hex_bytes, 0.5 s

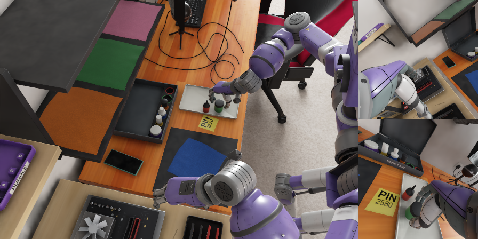R 165 1077 842, 0 100 0, -79 0 62, 50, tips 15 15 125, 24 80 125, 6 80 125, -10 41 66. L 2 766 288, 0 100 0, 97 0 -22, 96, tips 15 12 123, 21 -106 124, 4 -106 125, -13 -107 122. Base. Camera 1128, -1 82 57, 100 1 0

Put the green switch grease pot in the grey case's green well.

800800800800800800AC280284680180079C8017FF79C800800800800800800800800800800000800800800800800800800800800800800800800800800
